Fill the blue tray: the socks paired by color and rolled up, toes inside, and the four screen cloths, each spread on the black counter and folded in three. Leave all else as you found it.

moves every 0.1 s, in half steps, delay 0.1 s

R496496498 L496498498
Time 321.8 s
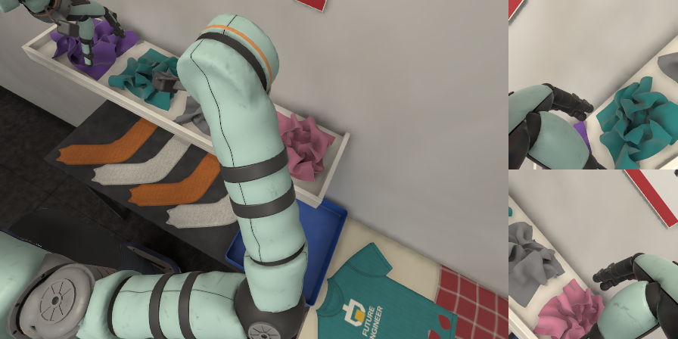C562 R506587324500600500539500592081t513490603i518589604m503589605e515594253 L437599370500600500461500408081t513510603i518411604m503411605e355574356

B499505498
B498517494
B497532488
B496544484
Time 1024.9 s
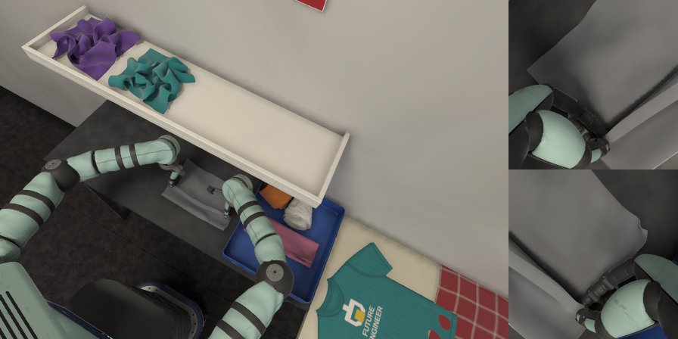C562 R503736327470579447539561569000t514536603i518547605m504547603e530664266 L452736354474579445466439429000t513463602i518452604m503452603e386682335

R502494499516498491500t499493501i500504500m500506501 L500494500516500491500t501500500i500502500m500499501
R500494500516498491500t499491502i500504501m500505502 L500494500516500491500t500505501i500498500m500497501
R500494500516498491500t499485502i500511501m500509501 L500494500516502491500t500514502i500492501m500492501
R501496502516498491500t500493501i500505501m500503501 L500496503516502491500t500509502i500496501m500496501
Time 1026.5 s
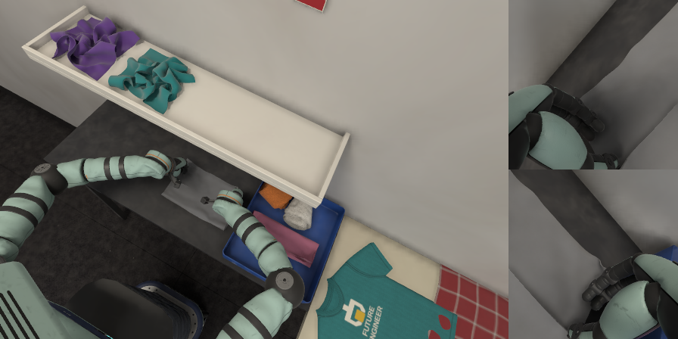C562 R508735338493599488546514588026t512520605i518559606m504559605e536662261 L458735365493599488454486412026t513480604i518441606m503441605e376687333

R505474509507500496500i500501500 L505474509509500495500t500501500
R505474509509500495500m500501500 L505474509509500495500t500502500i500499500m500499500
R505472509509500495500 L505474509507500496500m500499500
R505472509507500496500i500501500m500501500 L505474509507500496500i500499500
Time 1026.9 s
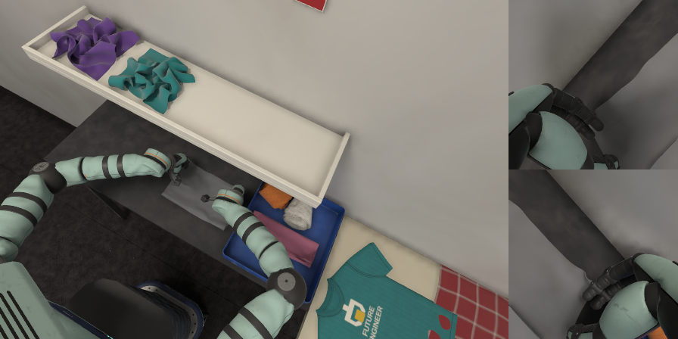C562 R510730340497600495547506588028t512519605i518560606m504560605e537660260 L460730368497600495454494412028t512481604i518440606m503440605e376686334

R502474509507500496500 L505474506509500495500
R502476509509500495500t500499500i500501500m500501500 L504476505509500495500t500501500i500499500m500499500
R502478509509500495500 L502476506507500496500
R501478507507500496500 L501478504507500496500
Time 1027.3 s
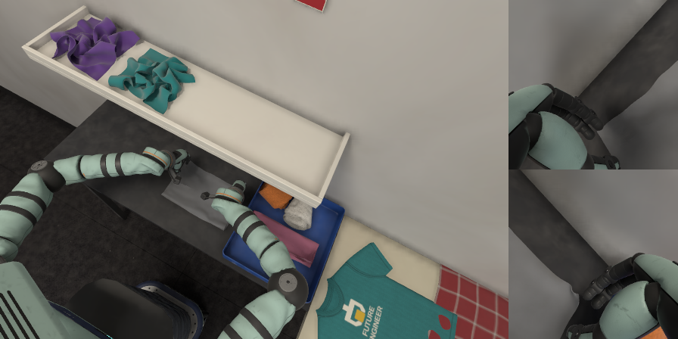C562 R511725343500600500547500589029t512519605i518561606m504561606e537659260 L461726370500600500454500411030t512482604i518439606m503439605e376685334

R500486503 L501486502
R500494500502500499500 L500494500502500499500
L499496498
hold
hold
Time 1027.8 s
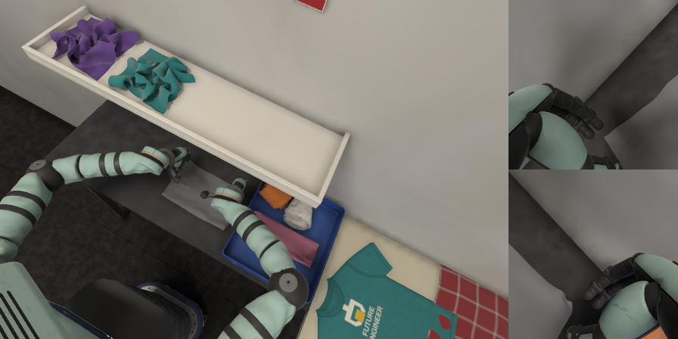C562 R511724344501600503546497588030t512518605i518561606m504561606e537658260 L461723370502600503453503412031t512482604i518439606m503439605e375684335

hold
R505512512 L507514515
R511528525498500501500t501499500i500501500m500501500 L516530531498500501500t500501500i500499500m500499500
R513536531 L518534537
R512536529498500501500 L517534538498500501500
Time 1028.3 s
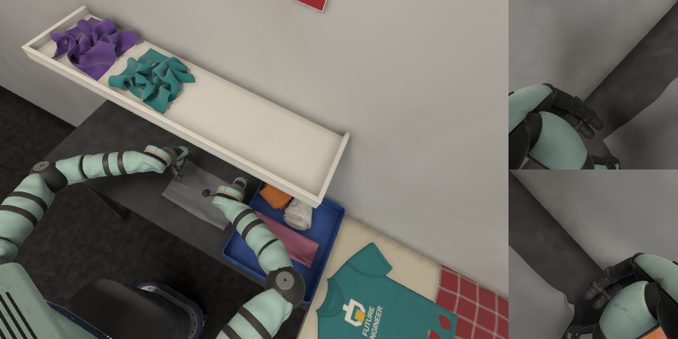C562 R512728348501600502547498588031t512518605i518561606m504561606e534662263 L463728375501600502454502411031t512483604i518439606m503439605e380686334

R508536522498500501500 L512536527
R505536512498500501500e477524516 L506536513498500501500
R500524503 L501524504
R499510498 L500510500
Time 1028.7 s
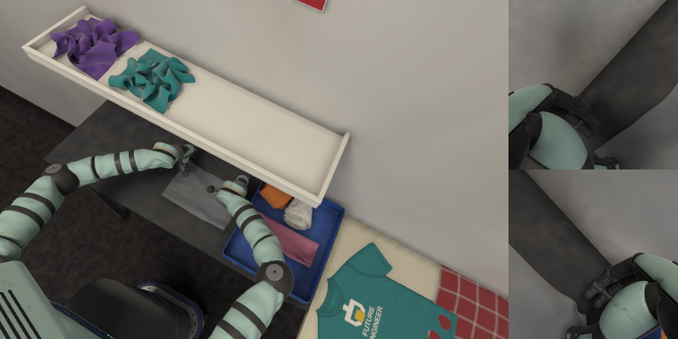C562 R514736352500600500547500588032t513517605i518562606m504562606e530666266 L465736380499600500454500411032t512483604i518438606m503438605e384687333

R499504498 L499506498
R499504498 L500504497
hold
hold
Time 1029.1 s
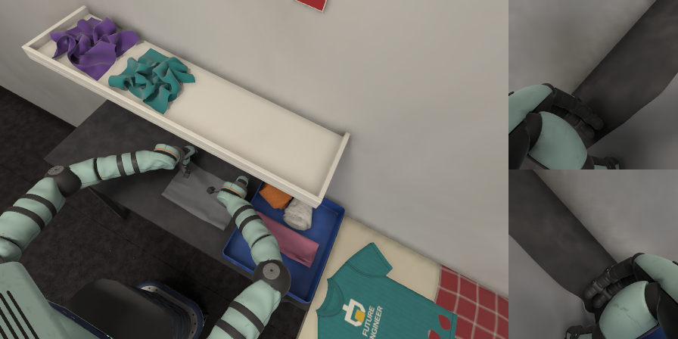C562 R514738352500600500546500589032t513517605i518562606m504562606e529667266 L465738381499600500454500411032t512483604i518438606m503438605e385688332

Rt500501500i500498500m500499500 Lt501498500i500502500m500502500
Rt500505499i500496499m500498499 Lt501496499i500504499
Rt500502500i500497500m500497500 Lt501491499i500507499m500503499
R500500497t500502500m500499500 Lt501487498i500509498m500504499
Rt500506499i500496499m500498499 L499498498t501488498m500504499
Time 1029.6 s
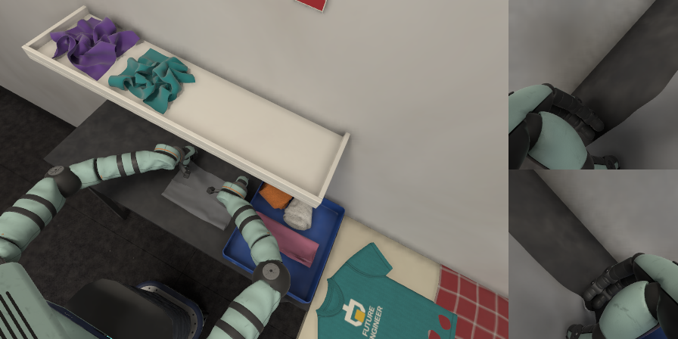C562 R514738352500600500546500589027t513519604i518559605m504560605e529668266 L465738380499600500453500411027t513480604i518442605m503440605e385688332

Rt499500500i500499500m500499500 Lt501490498i500506499m500505499
Rt500504499i500496499m500498499 Li500504499
Rt501508499i500494499m500497500 Lt500499500i500502500
Rt501512497i499492498m500496499 Lt500500501i500501500m500502500
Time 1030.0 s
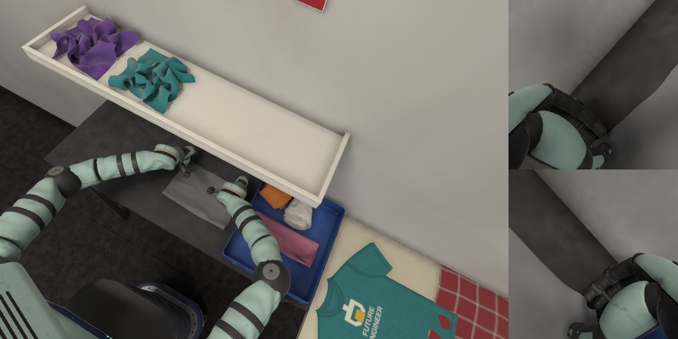C562 R514738352500600500546500589024t513521604i518557605m504558605e529668266 L465738381499600500454500411008t514468602i518450604m503445604e385688332

Rm500496499 Lm500502500
Rt500508498i500495499m500496499 L499496496t500498500i500502500m500503500
R497496497 Lt500495498i500504499m500504499
Rt500503500i500497500m500497500
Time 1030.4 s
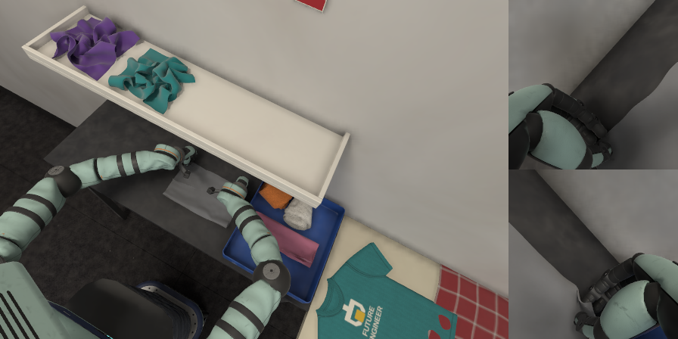C562 R514739352500600500547500589007t514532601i517549603m504554604e529668266 L465738380499600500454500411006t514468603i518451604m503447604e385688332

Rt500503499i500497499m500497500 Lt500497499i500503500m500502500
Rt500503499i500497499
Rt500504499i500496499m500497500 Lt500498500i500502500m500501501
R499496496 Lt500496499i499503499m500502500
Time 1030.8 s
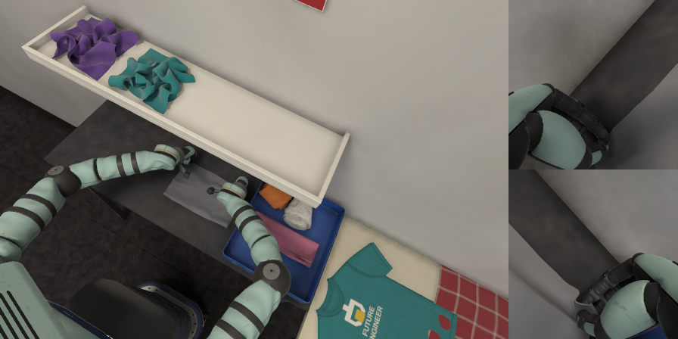C562 R514738352500600500547500589002t513534601i518547603m504551604e529668266 L465738380500600500454500411000t514464601i518454603m503450604e385688332

Li499503499m500503500
Rt500505499i500495499m500498500 Lt500496499i500504499
Li500504499
L497498497t501496499m500502500
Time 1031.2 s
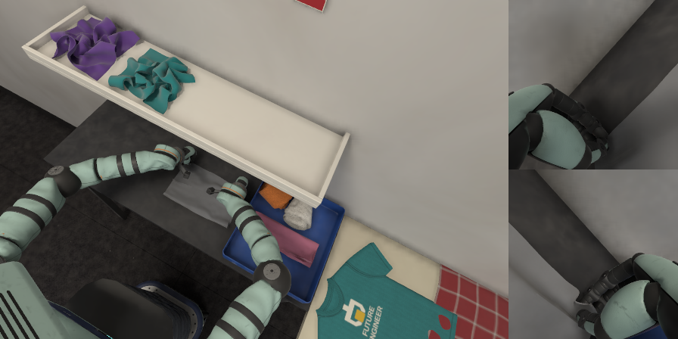C562 R514738352500600500546500589000t513534602i518547604m504548604e530668266 L465738380500600500454500411000t513463601i517455604m503453604e385688332

Rt501506498i499494498m500498500 Lt501495498i500505498
hold
Rt501507498i499493498
Lm500501499
hold
Rt501508497i500492497m500498499
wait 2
R498488494502500499500 L498486494503500497500
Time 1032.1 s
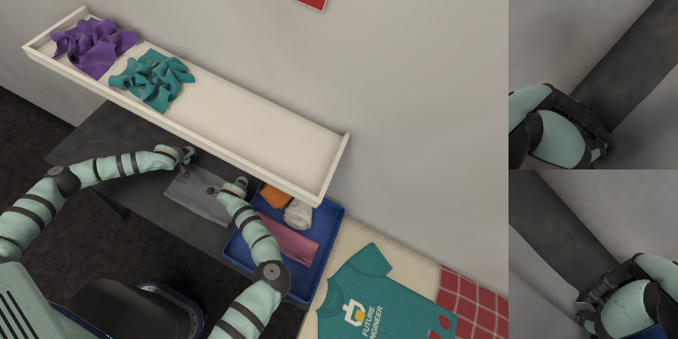C562 R514738352500600500547500589000t513534603i518546605m504546604e530668266 L465739380500600500454500411000t513462601i518455604m503455603e385688332

R497478490505500496500 L495476491505500496500
R497474490507500496500 L494474490505500496500
R497474490507500496500 L493474488507500496500
R494470484509500495500 L489470483510500497500t500507503i500497502m500499502
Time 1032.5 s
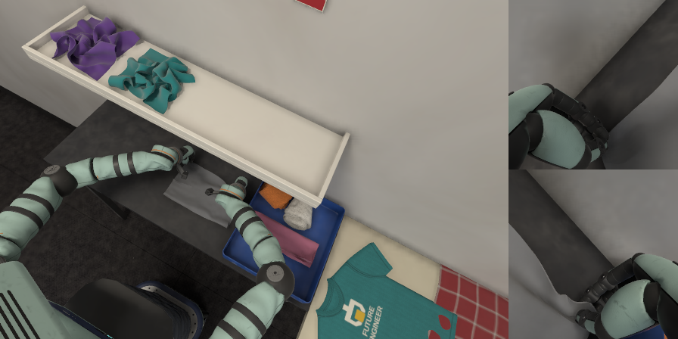C562 R513735351502600504546495588000t513535602i518546605m504546604e532665264 L464735379502600504454504412000t513462601i518455604m503455603e380688333

R490468479512500493500 L488466476512500493500t500504503i500500502m500501502
R489466478513500494500 L487466475514500491500t500503503m500502502
R489468478513500494500 L488468476513500494500t500499501i499505500m500504500
R493480485 L491480486t500498501m500501500
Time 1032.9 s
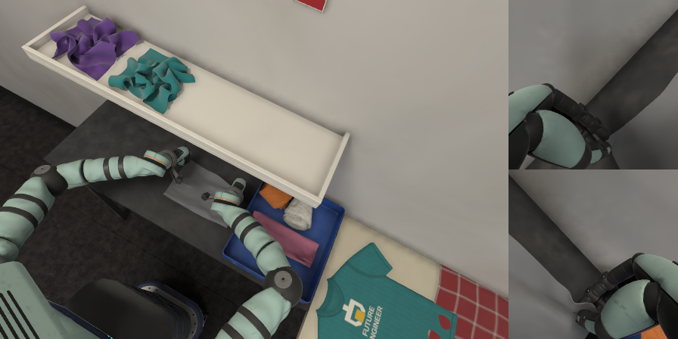C562 R512729348506599512546486588000t513535602i518546605m504546604e536663261 L462729375507599512454514412000t513466604i518454606m503455605e375689333

L498492494502500499500t501495498i499505498m500502499
R499498498500500500500 Lt501489496i499508497m501504498
Lt502485494i499510496m501505498
Lt502487495
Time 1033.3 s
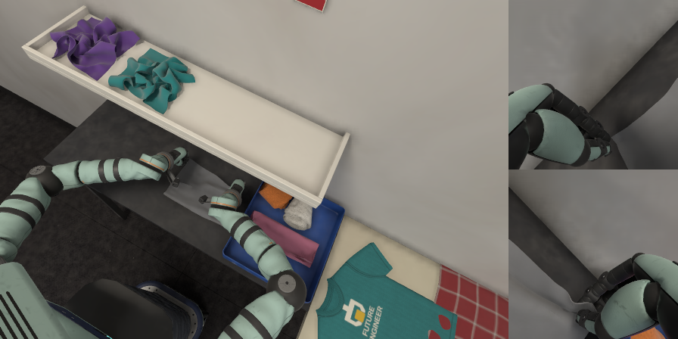C562 R511727346508598515546483587000t513535602i518546605m504546604e537663260 L461726374508598515455517413000t512464604i517457605m503458605e373689333

hold
R500496497
L503502500498500501500t502490496i500508497m500502499
L509510508493500504500t501498499i500501499m500497500
L513514512490500506500t501504500i501496499m499494500
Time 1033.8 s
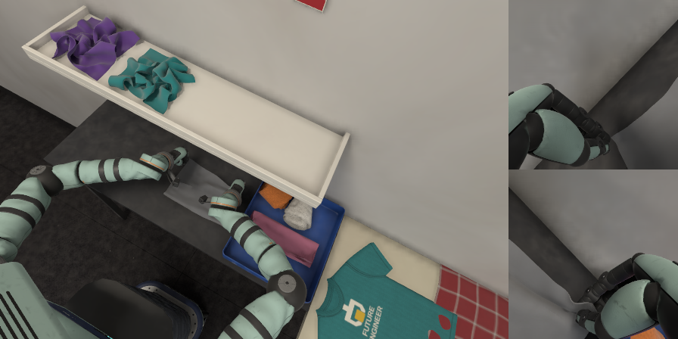C562 R511726346508598515546483587000t513535602i518546605m504546604e537663260 L462727374507599514454516412000t512463604i517457606m504459605e375689333

L516514513490500506500t500512501i500493499m500488501
L516512513491500505500t500506501i500495500m500494501e534488503
L515514511491500505500t500509501i500491501m500492501
L512518511491500505500t500511500i500488501m500490500
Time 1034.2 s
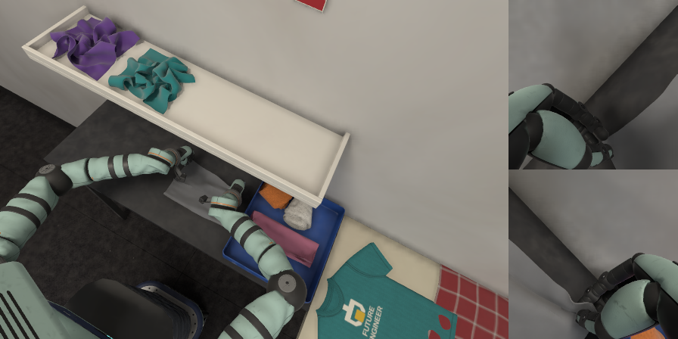C562 R511727346508598515546483587000t513535602i518546605m504546604e537663260 L465731377503600507454508412007t512471605i518452605m504450605e380687333

L509528508491500505500t500514500i500486500m500487500
L507526505494500502500
L504516502
L499508498500500500500
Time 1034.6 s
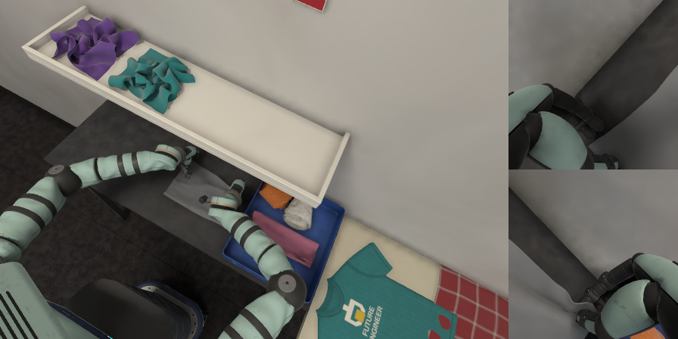C562 R511727346508598515546483587000t513535602i518546605m504546604e537663260 L467737379500600500454500411034t512484605i518438605m504437606e386688332

L497504497i500499500
hold
hold
L499500498t500498500i500502500m500502500
